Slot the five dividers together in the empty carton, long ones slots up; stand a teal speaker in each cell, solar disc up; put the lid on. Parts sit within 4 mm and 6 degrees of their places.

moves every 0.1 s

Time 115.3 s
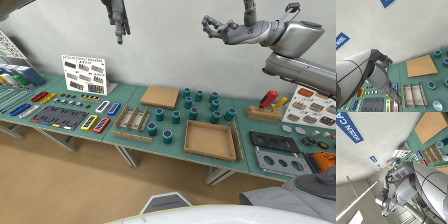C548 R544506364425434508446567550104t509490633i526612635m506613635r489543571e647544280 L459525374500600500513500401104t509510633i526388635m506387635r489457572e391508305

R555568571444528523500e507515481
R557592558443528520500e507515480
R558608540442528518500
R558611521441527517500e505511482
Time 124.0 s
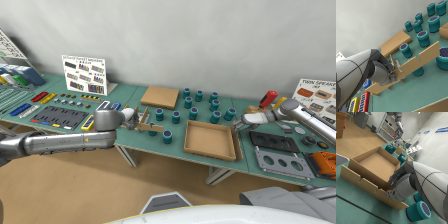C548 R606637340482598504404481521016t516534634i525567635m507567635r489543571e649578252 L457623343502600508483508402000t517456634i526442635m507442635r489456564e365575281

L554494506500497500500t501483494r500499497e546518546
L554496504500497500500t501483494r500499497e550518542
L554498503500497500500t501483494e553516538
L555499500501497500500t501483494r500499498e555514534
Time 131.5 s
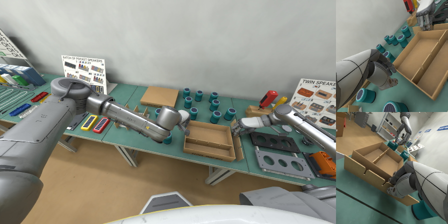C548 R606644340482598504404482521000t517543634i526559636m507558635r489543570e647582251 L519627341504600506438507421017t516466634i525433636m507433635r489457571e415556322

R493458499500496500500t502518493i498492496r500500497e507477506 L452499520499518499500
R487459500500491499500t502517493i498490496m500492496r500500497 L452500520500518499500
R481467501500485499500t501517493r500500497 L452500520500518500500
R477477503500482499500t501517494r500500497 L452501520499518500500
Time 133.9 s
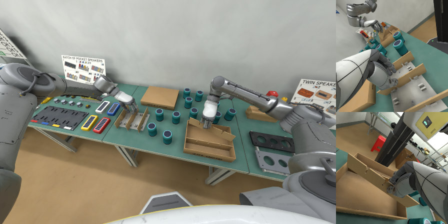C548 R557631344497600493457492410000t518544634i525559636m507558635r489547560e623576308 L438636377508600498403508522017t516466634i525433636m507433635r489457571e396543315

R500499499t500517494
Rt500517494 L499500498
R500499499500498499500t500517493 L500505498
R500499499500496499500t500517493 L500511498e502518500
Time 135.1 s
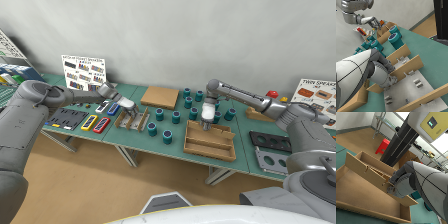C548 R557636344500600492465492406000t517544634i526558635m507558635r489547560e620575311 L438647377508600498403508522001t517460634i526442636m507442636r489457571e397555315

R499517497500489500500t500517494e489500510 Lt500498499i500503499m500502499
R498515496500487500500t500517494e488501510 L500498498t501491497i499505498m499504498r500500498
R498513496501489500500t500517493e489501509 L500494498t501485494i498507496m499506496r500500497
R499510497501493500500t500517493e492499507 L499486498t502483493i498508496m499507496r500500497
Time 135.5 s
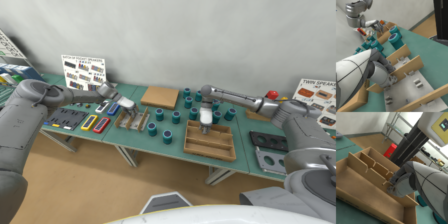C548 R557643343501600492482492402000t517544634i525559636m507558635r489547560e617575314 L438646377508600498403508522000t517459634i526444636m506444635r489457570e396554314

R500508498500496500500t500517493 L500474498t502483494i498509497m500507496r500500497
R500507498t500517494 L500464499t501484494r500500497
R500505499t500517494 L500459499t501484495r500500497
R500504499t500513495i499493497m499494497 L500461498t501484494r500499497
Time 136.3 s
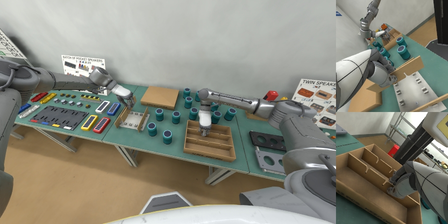C548 R557647343501600491485492401001t517542634i526560636m507559636r489547560e615576315 L438624377508600498403508522000t517458634i526444636m507444635r489455562e391538312

Ri500501500m500501500 Lt501484494r500499498
Rt500499500i500502500m500502500 Lt502484494r500499499
Rt499495500i500505500m500506500r500499502 Lt502484494i497509496
R500500499t499491500i500508500m500508500r500498505 Lt502484494
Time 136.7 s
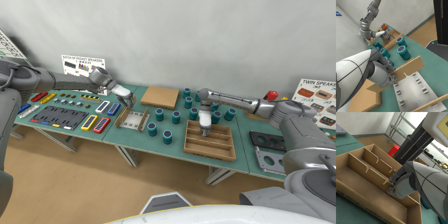C548 R557647343501600491485492401005t517541634i526562636m507561635r489547561e615576315 L438624377508600498403508522000t517458634i526444636m507444635r489454560e391538312

Rt499491500i500508500m500509500r500497507 Lt502484494m499507497
Ri500505500r500498507 Lt502484494
Rr500499506 Lt502484494
Rm499500500 Lt502484494
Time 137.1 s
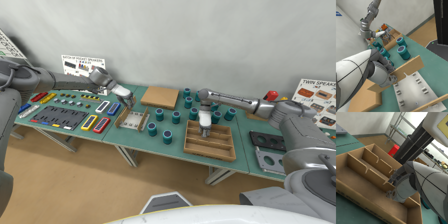C548 R557647343501600491485492401022t515532634i526570636m508570635r489543569e615576315 L438624377508600498403508522000t517458634i526444636m507444635r489454560e392538312

Lt502484494
Lt502484494
Lt502484494
Lt502484494
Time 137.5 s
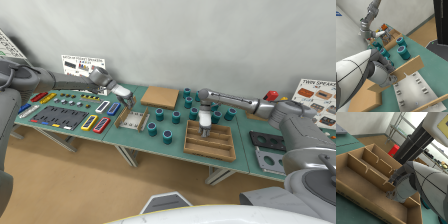C548 R557647343501600491485492401022t515532634i526570636m507569635r489543571e615576315 L438624377508600498403508522000t517458634i526444636m507444635r489454560e392538312

Lt502484494
Lt502484494
Lt502484494
Lt502484494
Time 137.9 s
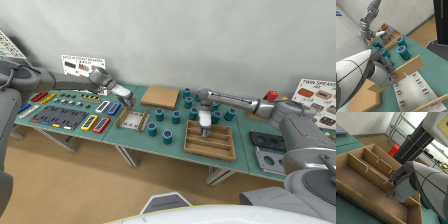C548 R557647343501600491485492401022t515532634i526570636m507569635r489543571e615576315 L438624377508600498403508522000t517458634i526444636m507444635r489454560e392538312

Lt502484494
Lt502484494
Lt502484494
Lt502484494
Lt502484494
Lt502484494
R500499500t501504500i500496500m500496500 Lt502484494
R500499501t501505500i500495500m500495500 Lt502484494
R500498501t501505500i500494500m500495500 Lt502483494
Rt501505500i500494500m500495500 Lt502483494
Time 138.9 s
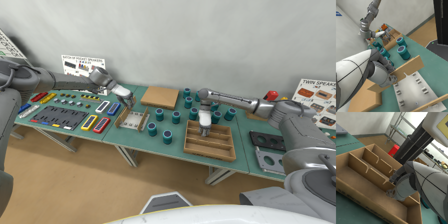C548 R557647344501600491485492401012t516537634i526565636m507564636r489543571e615576315 L438624377508600498403508522000t517458634i526444636m507444635r489454560e392538312

Rt501504500i500494500m500495500 Lt502484494
Rt501504500i500494500m500495500 Lt502484494
Rt501504500i500494500m500494500 Lt502484494
Rt501504500i500495500m500495500 Lt502484494
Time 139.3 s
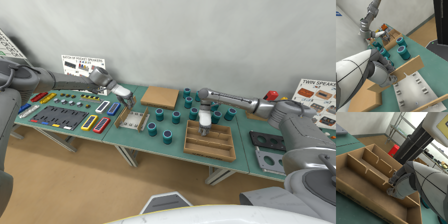C548 R557647344501600491485492401001t517541635i526558636m507558636r489543571e615576315 L438624377508600498403508522000t517458634i526444636m507443635r489454560e391538312

R500497499t500501499i500498499m500499499 Lt502484494
R500494499t501508497i499496498m500498498r500500499 Lt502484494
R500489499t501514495i498494497m500495497r500500497 Lt502484494
R500484499t502517494i498492497m499493496 Lt502484494
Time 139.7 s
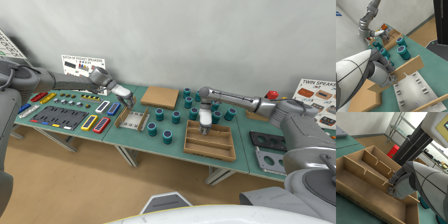C548 R557644343501600492485492401000t517542634i526557636m507557635r489544569e616575315 L438624377508600498403508522000t517458634i526444636m507443635r489454560e391538312

R500482499t501516494r500500497 Lt502483494
R500484499t501516494i498491496m499492496r500500497 Lt502483494
R500489499t501516494r500500497 Lt502484494
Rt501515495r500501497 Lt502484494
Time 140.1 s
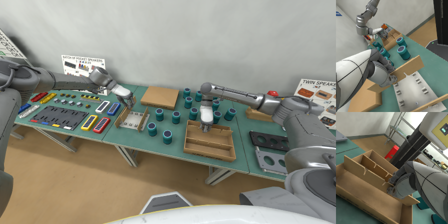C548 R557638344501600492485492401000t517543634i526557635m506557635r489544565e617572315 L438624377508600498403508522000t517458634i526444636m507443635r489454560e392538312

R499498499t501516494i497492497r500501497 Lt502484494
Rt501516494r500501497 Lt502484494
Rt501516494m500493497r500501497 Lt502483494
R500501498501502499500t501516494 Lt502483494
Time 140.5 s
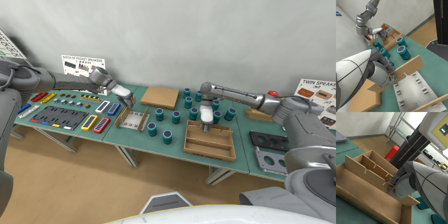C548 R557638344502600492485492402000t517543634i525557635m507557635r489545562e617572316 L438624377508600498403508522000t517458634i526444636m507443635r489454560e391538312

R499505496501505498500t501515494r500501498 Lt502484494
R499510495501505498500t501515494r500501499 Lt502484494
R499513497t501515494 Lt502484494
R500513499t501515494r500501500 Lt502483494
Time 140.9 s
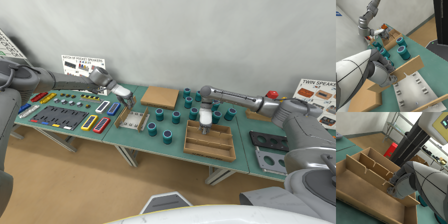C548 R557643343503600493479493402000t517543634i525557636m507557635r489546560e617574314 L438624377508600498403508522000t517458634i526444636m507443635r489454560e391538312

R500512499t501515494 Lt502483494
R500510499t500515494 Lt502483494
R500506499t500515494 Lt502484494
R500503499t500508497i499495498m500497498 Lt502484494
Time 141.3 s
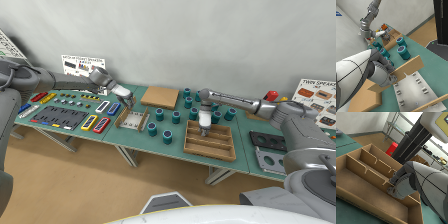C548 R557647343503600492480493402000t517543634i525557636m507557635r489547560e616576314 L438624377508600498403508522000t517458634i526444636m507443635r489454560e391538312

Rt500501500i500500501m500500501 Lt502484494
Rt500499500i500501500m500501500 Lt502483494i498509497
Rm500501500 Lt502483494
Rt500499499i500501499m500501499 Lt502484493
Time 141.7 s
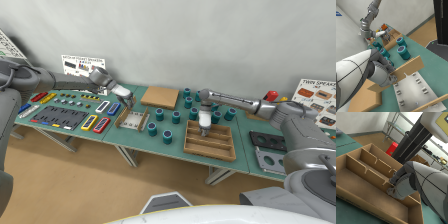C548 R557647343503600493480493402001t517541634i525559636m507558635r489547560e616577314 L438624377508600498403508522000t517458634i526444636m507443635r489454560e392538312

Rt500499500i500502500m500501500 Lt502484493i497509496
Rt500498500i500502500m500502500 Lt502483493
Lt502483494
Ri500502500m500503500r500499503 Lt502483494
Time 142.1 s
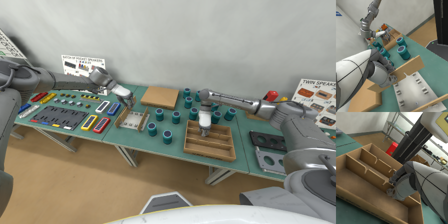C548 R557648343503600493480493402005t517539634i525561636m507560635r489547560e616577314 L438624377508600498403508522000t517458634i526444636m507443635r489454560e392538312

Rr500497506
Rr500497507
Rt500500501r500498507
Rt499496501i500504500m500504500
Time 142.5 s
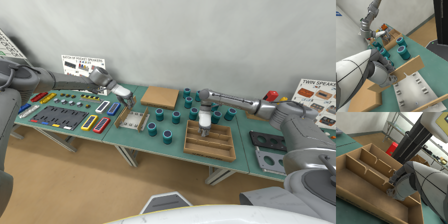C548 R557648343503600493480493402007t517539634i525562636m507562635r489543569e616577314 L438624377508600498403508522000t517458634i526444636m507443635r489454560e391538312

Rt499493500i500507499m500508500r500500503
Ri500507500r500500502
hold
hold
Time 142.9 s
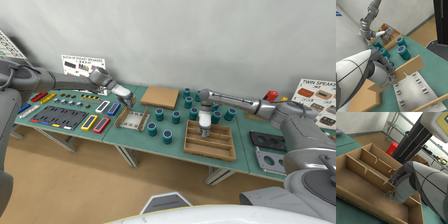C548 R557647343503600493480493402021t516532634i525569636m507570635r489543571e616577314 L438624377508600498403508522000t517458634i526444636m507443635r489454560e391538312

hold
hold
hold
R500499500t500502501i500496500m500497500
R500499501t501504501i500494500m500495500
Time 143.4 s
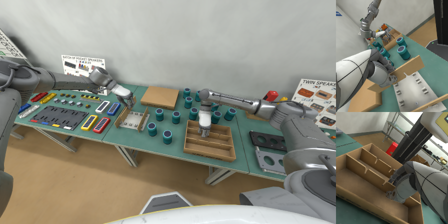C548 R557647343503600493479493402019t516533634i525568636m507568635r489543571e616577314 L438624377508600498403508522000t517458634i526444636m507443635r489454560e391538312

hold
Rt501506500i500494500m500495500
Rt501506500i500494500m500495500
Rt501506500i500494500m500495500
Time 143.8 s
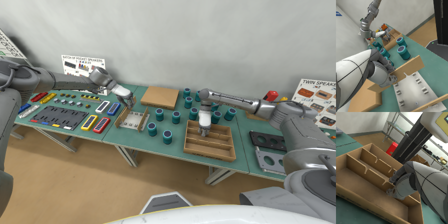C548 R557647343503600493480493402005t517539635i525560636m507562635r489543571e616577314 L438624377508600498403508522000t517458634i526444636m507443635r489454560e392538312

Rt501506500i500493500m500495500
R500498499t501506500m500495500
R500495499t500501499i500498499m500495500
R500491499t501508497i499494497m500498498r500500499
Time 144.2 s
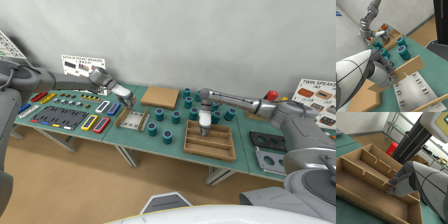C548 R557646343503600493480494402000t517540635i526556636m507557636r489543571e616576314 L438624377508600498403508522000t517458634i526444636m507443635r489454560e392538312

R500486499t502515494i498493497m499496497r500500497
R500483499t503522492i498494497m499495496
R500483499t503522492i499495498m499494497r500500497e500490504
R500486498t502521493r500500497
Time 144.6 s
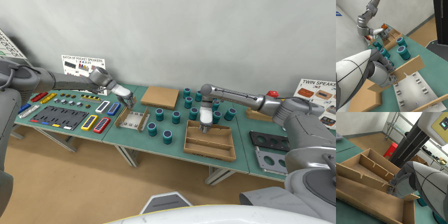C548 R557640343503600493480494402000t517541635i525554635m507558635r489543568e617572315 L438624377508600498403508522000t517458634i526444636m507443635r489454560e391538312

R500491499t502520493r500500497
Rt502520493r500500497
Rt502520493r500501497
Rt502520493r500501497
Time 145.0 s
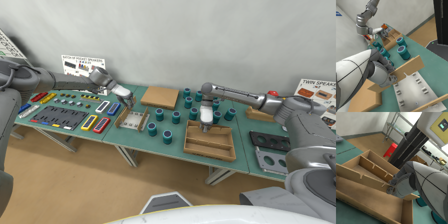C548 R557638343503600493480494402000t517541635i526554635m506558635r489544564e618571315 L438624377508600498403508522000t517458634i526444636m507443635r489454560e391538312

R500500498500501500500t502520493r500501497
R499501498502505499500t502520493
R499503497503508498500t502520493r500501498
R499505497503510498500t502520493
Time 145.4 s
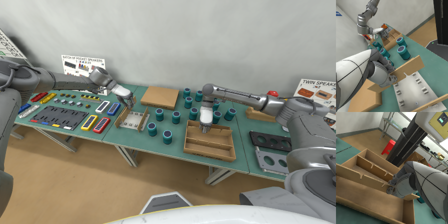C548 R557640343505600495471497404000t517541635i526554635m506558635r489545561e619571314 L438624377508600498403508522000t517458634i526444636m507443635r489454560e392538312

R499507498504510498500t502520493r500502499
R499510498503507499500t502520492
R500512498501504499500t502520492
R500511499t502520492
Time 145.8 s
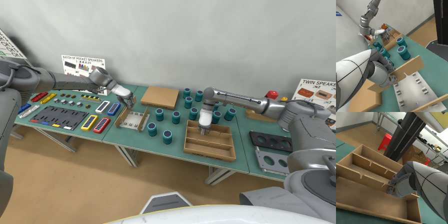C548 R557645343507600497462500407000t517541635i526554635m506558635r489547560e620573312 L438624377508600498403508522000t517458634i526444636m507443635r489454560e391538312

R499509499t502520493
R499507498501500500500t502520493
R500505498t501515495i499498500m500495498
R500502499t500505499i500499500m500498500
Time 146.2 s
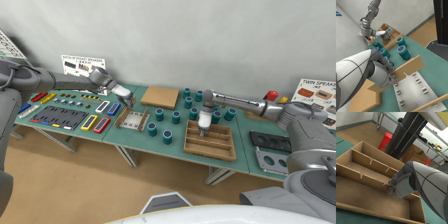C548 R556648342507600498462501407000t517541635i526554636m507558635r489547560e620575311 L438624377508600498403508522000t517458634i526444636m507443635r489454560e391538312

R500500499t500499500i500501500m500501500
hold
Rt500499499i500501500m500501499
Ri500503501m500502500
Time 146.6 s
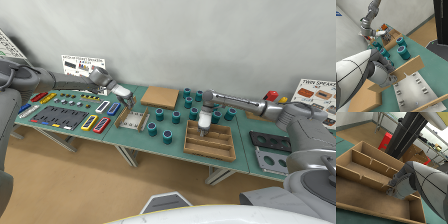C548 R556648342507600498462501407002t516538635i525553635m507559634r489547560e620575311 L438624377508600498403508522000t517458634i526444636m507443635r489454560e392538312

Rt500499499i501507502m500504500
Rt500498499i502512502
Ri501508501m500502500
Rt500500501i500507500r500498504
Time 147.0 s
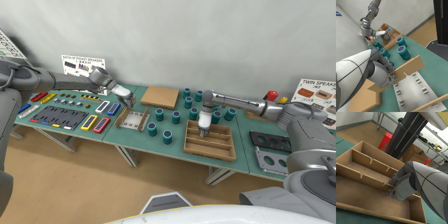C548 R556648342507600498462501407008t516536634i526559637m507562635r489547560e620575311 L438624377508600498403508522000t517458634i526444636m507443635r489454560e391538312

Rt500502501i500504499r500497507
Rt500502500r500497507
Ri500500499m500500501r500499506
Rt500501499r500500504
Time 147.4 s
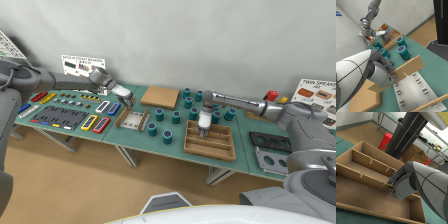C548 R556648342507600498462501407008t516538634i526563636m507563635r489543569e620575311 L438624377508600498403508522000t517458634i526444636m507443635r489454560e391538312

Rt500499500i500501500m500501501r500500503
Rt499496500i500505500m500505500
Rt499493500i500507500m500507500
hold
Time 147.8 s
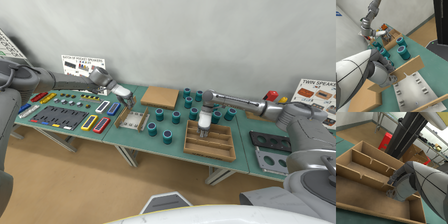C548 R556648342507600498462501407018t516534634i526568636m507568636r489543571e620575311 L438624377508600498403508522000t517458634i526444636m507443635r489454560e391538312

hold
hold
hold
hold
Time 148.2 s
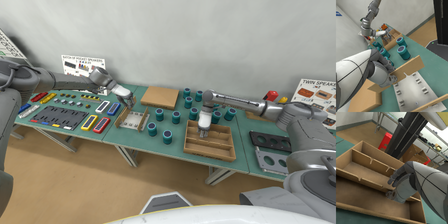C548 R556648342507600498462501407022t515532634i526569636m507569636r489543571e620575311 L438624377508600498403508522000t517458634i526444636m507443635r489454560e391538312

hold
R500499500498495503500t501504500i500495499m500496499
R500499500497491505500t500503499i500497499m500498499
R501499500496489506500t501508498i499495498m500496498r500500499
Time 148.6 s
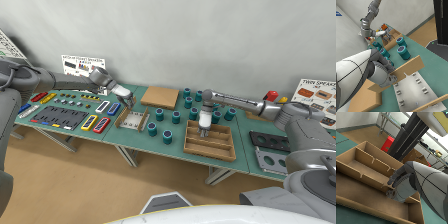C548 R556648343502600495471496405016t516535634i526566635m507567635r489543571e619576312 L438624377508600498403508522000t517458634i526444636m507443635r489454560e391538312

R501499500496490505500t500502500i500499500m500498500r500500501
R500499500498494503500t500501500m500499500r500500501
Rt500506499i500498500m500498500r500500498
Rt500498501i500500501m500500501r501500500
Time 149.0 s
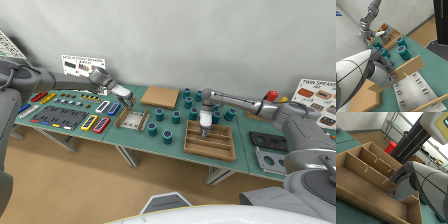C548 R557648343498600492478492403009t517539633i525564635m507565634r489543570e618577313 L438624377508600498403508522000t517458634i526444636m507443635r489454560e392538312

Rt499499500i500501500r501500500
Rt500503499i500498499m500498499r500501500
Rt500501501i500497500m500497500r499500501
Rt500502501m500496500
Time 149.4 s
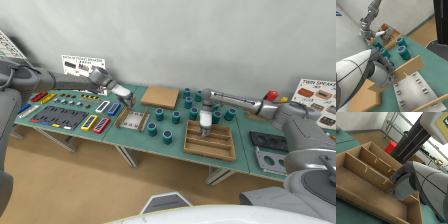C548 R557648343498600492478492403007t517539634i526563635m507563635r489544571e617577313 L438624377508600498403508522000t517458634i526444636m507443635r489454560e391538312

Rt499497501i500502501m500501501
Rt500507498i499497499m500496499r500500499
Rt500501500i500499500m500499500r501500500
Rt500504499i500497499m500498499r500500499
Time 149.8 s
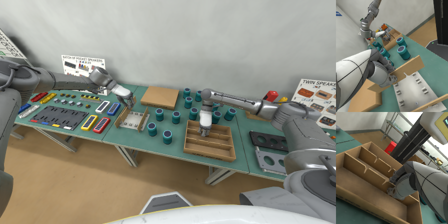C548 R557648343498600492478492403003t517541634i525561635m507561635r489543571e617577313 L438624377508600498403508522000t517458634i526444636m507443635r489454560e391538312

Rt500506498i500496499m500497499r500500497
Rt500508497m500496498
Rt500506498r500500497
Rt500505499m500498499r500500497
